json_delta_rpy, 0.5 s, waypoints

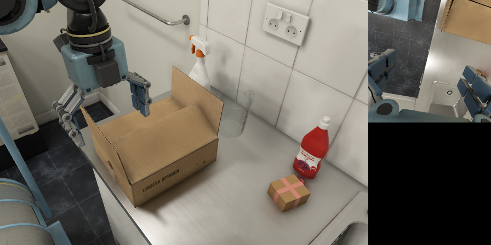R 376 414 372, 6 0 -100, 1 100 0, 120. Camera 774 263 733, -58 48 -66, 63 78 1

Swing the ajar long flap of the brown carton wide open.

{"arm": {"position": {"x": -133.7, "y": 124.3, "z": -83.6}, "rotation": {"roll": -0.1, "pitch": -6.4, "yaw": -1.3}}}
